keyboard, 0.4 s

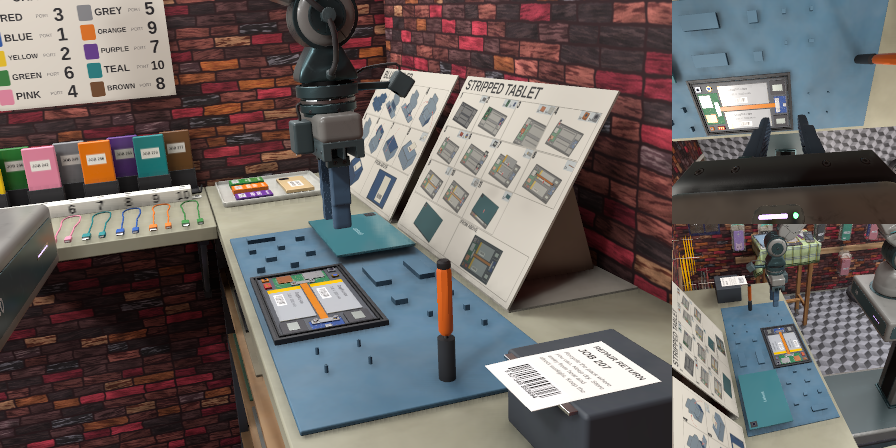R -15 206 760, 0 100 0, 26 0 -97, 36. Base. Camera 359, -2 28 96, 100 8 0

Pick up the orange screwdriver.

> d51 r9 s69
